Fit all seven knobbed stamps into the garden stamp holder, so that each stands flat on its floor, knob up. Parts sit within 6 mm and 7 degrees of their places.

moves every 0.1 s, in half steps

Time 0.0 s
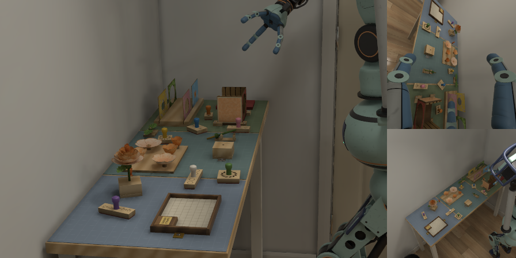C518 R546591758436553445424462552142t500418647i571541647m429541647e623500740

hold
B500502501
B501506504
B501512508
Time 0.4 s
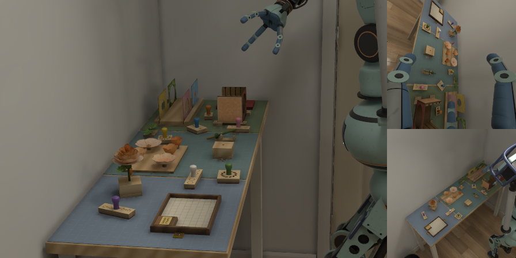C518 R545591756436553444423462551142t500418647i571541647m429541647e622500739

B502518512
B502523516
B503527519
B503530521
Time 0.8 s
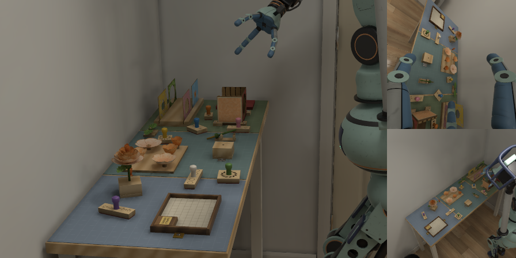C518 R538591742439553441421462547142t500418647i571541647m429541647e617500730

B503533523
B503534524
B503535525
B503535524
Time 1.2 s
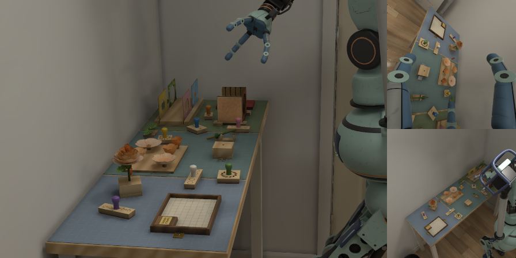C518 R530591722444553437417462541142t500418647i571541647m429541647e610500716

B503534524
B503531522
B503527519
B502524516
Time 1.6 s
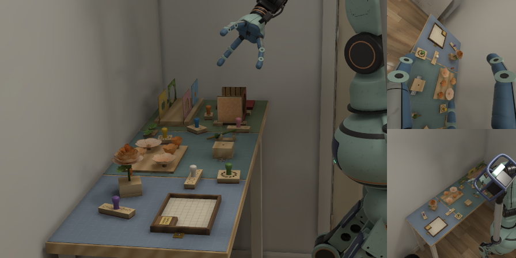C518 R525591703448553433415462536142t500418647i571541647m429541647e604500702

B501519513
B501512509
B501506505
hold
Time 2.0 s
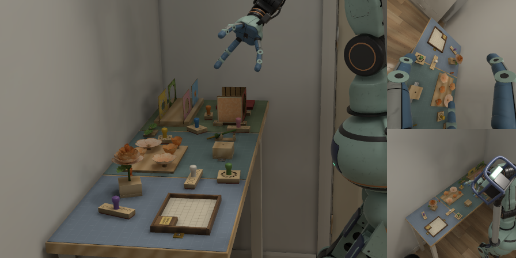C518 R523591697449553432414462534142t500418647i571541647m429541647e602500696

hold
hold
hold
hold
R497502503504500496500t500504500i496498500m504498500
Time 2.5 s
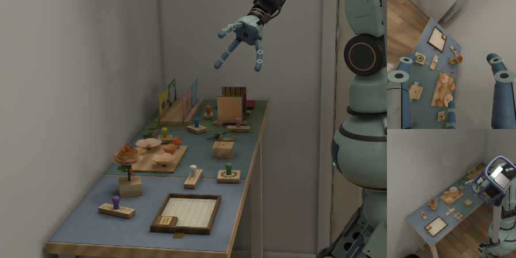C518 R523591697449553432414462534142t500418647i571541647m429541647e602500696

R494502506508498491500t500512500i490494500m510494500
R492504509514498488500i490494500m510494500
R486506512518498484500t500509499i491495499m509495499
R483508514524500481500t500506500i491495500m509495500
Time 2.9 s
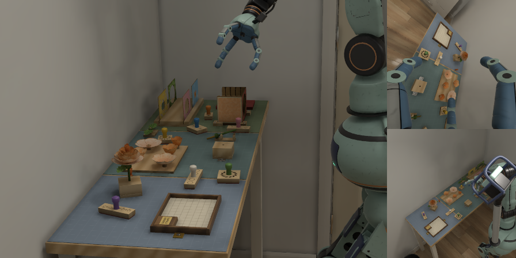C518 R521593699456564437410466529121t500431647i559534647m441534647e602499695

R481510517527502481500t500506500i490495500m510495500
R481512520529504481500t500506500i490494500m510494500
R479514522529506484500t500507500i490494500m510494500
R476516522532508487500t500507500i490494500m510494500
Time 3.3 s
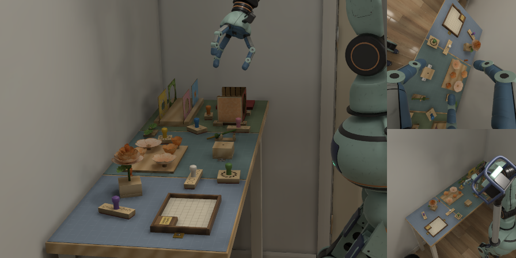C518 R517596704464581453407473526097t500439647i547527647m453527647e602499694

R476520522532512489500t500508500i490494500m510494500
R475522523532514492500t500508500i490494500m510494500
R475526526532514495500t500509500i490494500m510494500
R472530529533516501500t500509500i489494500m511494500
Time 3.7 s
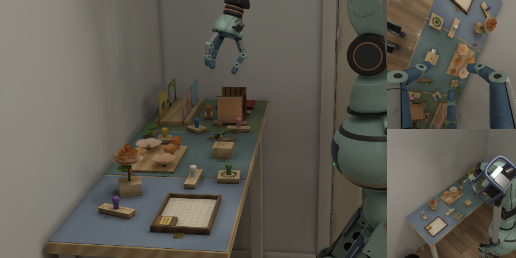C518 R512601709466591477408473528072t500449647i535520647m465520647e601500693

R470534532531518505500t500511500i489494500m511494500
R470536532527520509500t500512500i490494500m510494500
R467542535526520514500t500512500i495497500m505497500
R461550540523520519500t500512500i496498500m504498500
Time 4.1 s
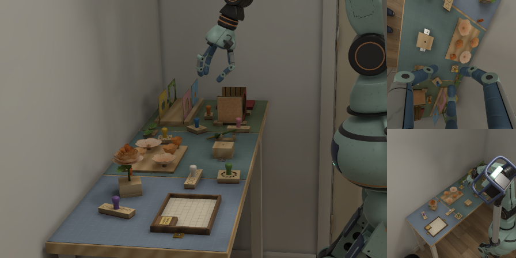C518 R504609717459591502415461534045t500464647i524514647m476514647e597501693

R461554543517520519500t500506499i498499499m502499499
R471542533510514515500t500507497i488493495m512493495
R483528520504508513500t500505500i499499500m501499500
R489522517502506510500t500505499i494496498m506496498
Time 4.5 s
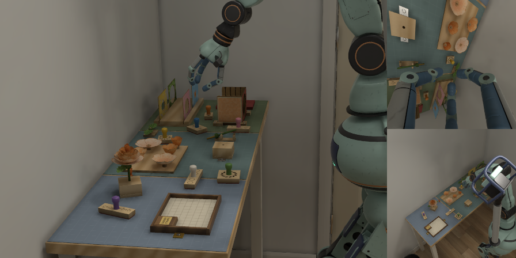C518 R497618725449585514424448539028t500474645i517510645m483510645e588504696

R486522514502506510500t500512496i487492493m513492493
R485520516503506508500t500500501i504502501m496503501
R493514513501504504500
hold
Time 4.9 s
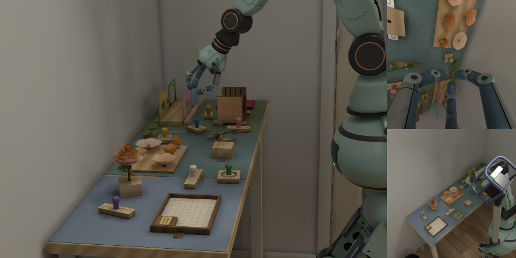C518 R494622728446582518428444541026t500477646i517509645m483510645e584506698

Ri505503502
Rm498501501
hold
hold
R493510510503504503500
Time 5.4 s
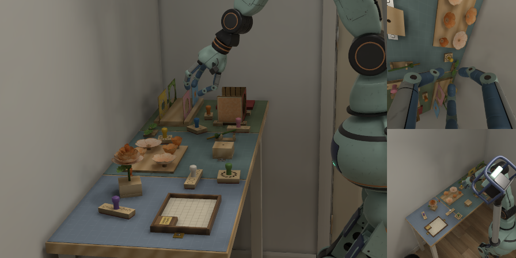C518 R495622728446582518429444541034t500475647i522512647m478513647e584506698

R483522520503506508500
R475536529499508516500
R471544533492508523500
R467550535485508527500
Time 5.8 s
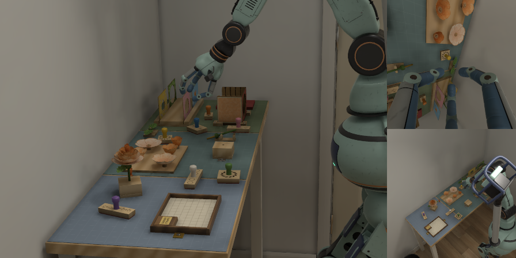C518 R490628734439576521437437546034t500475647i522512647m478513647e576510702

R467550535479508527500
R470546535474504525500
R475544532468502522500
R478540529466500518500
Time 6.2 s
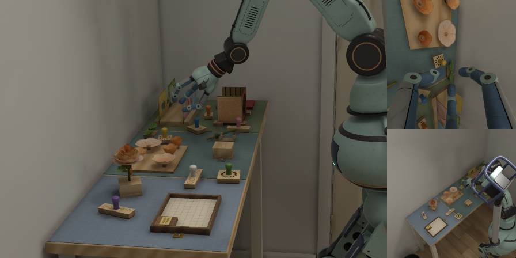C518 R482638741426567509451437560034t500475647i522512647m478513647e565521713

R479536527465498513500
R482534524465496511500
R485532522470496508500
R486528517475494506500
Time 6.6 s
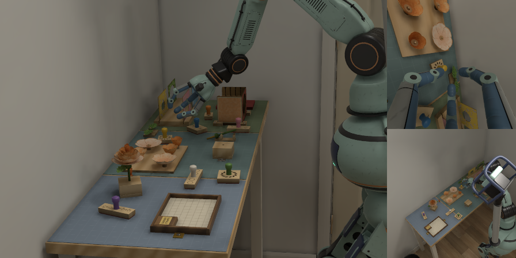C518 R478646746421561492454450573034t500475647i522512647m478513647e560531725

R489524514479494505500
R493522510484496502500
R496516507490498499500
R497510503494498500500
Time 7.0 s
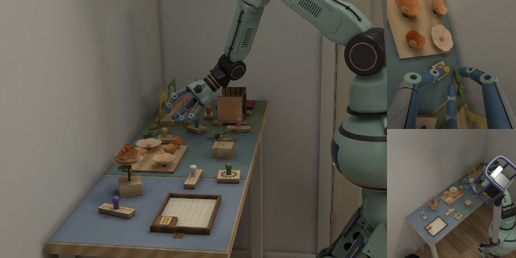C518 R477650748421558482452459577034t500475647i522512647m478513647e558538731

hold
hold
hold
R491514497
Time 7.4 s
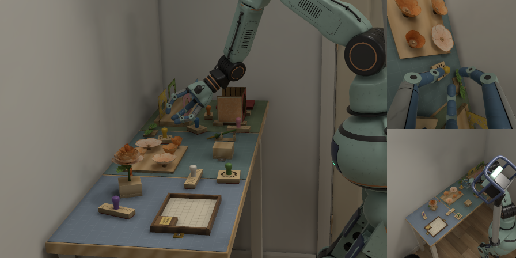C518 R476651748421558481451459577034t500475647i522512647m478513647e557539731

R484532496
R473542493500502500500
R467540494
R473536493
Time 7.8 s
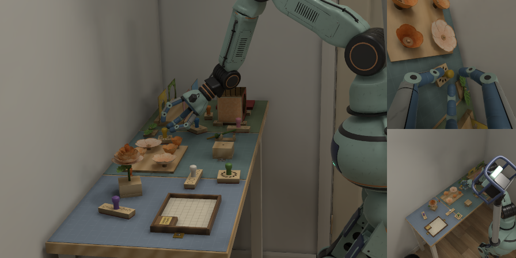C518 R471659747421558481452459578034t500475647i522512647m478513647e553546732

R484528496
R493516499
hold
hold
Rt500505500i496498500m504497500
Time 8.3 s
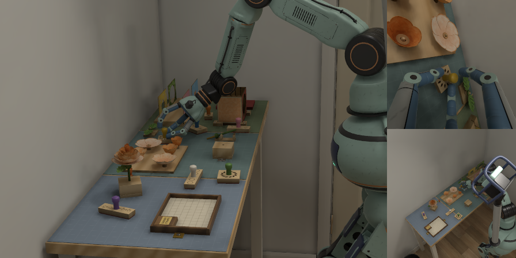C518 R469663746421558481452459578034t500475647i522512647m478513647e550550732

hold
Rt500505500i495498500m505497500
Rt500505500i495497500m505497500
Rt500505500i495497500m505497500
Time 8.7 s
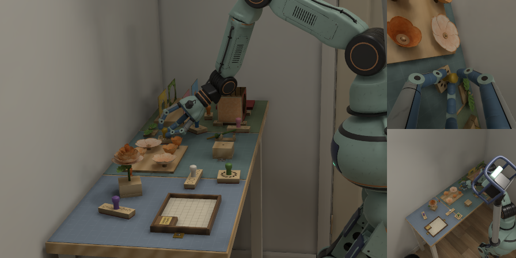C518 R469663746421558481452459578023t500481647i517510647m483510647e550550732

Rt500505500i500499500m505497500
Rt500505500i500500499m505497500
Rt500503498i494497497m505497497
Rt500508496i485492493m511493493
